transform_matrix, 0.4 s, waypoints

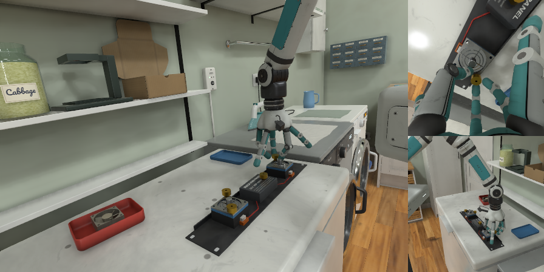R 579 75 53, 0 0 -100, 98 20 0, 27, tips 0 -22 147, 109 -35 133, 13 18 147, -13 17 146, -112 -37 130. Base. Camera -27 470 313, 94 -25 -24, -29 -95 -11
matrix: -0.199 0.980 0.002 0.579 0.980 0.199 0.001 0.075 0.000 0.002 -1.000 0.053; gripper: 0.027; thumb: 0.000 -0.022 0.147; index: 0.109 -0.035 0.133; middle: 0.013 0.018 0.147; ring: -0.013 0.017 0.146; little: -0.112 -0.037 0.130
base: 0.000 0.000 0.000

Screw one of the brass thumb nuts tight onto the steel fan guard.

matrix: -0.867 0.499 -0.001 0.579 0.499 0.867 0.000 0.076 0.001 0.000 -1.000 0.053; thumb: 0.000 -0.023 0.146; index: 0.113 -0.037 0.129; middle: 0.013 0.017 0.147; ring: -0.013 0.018 0.146
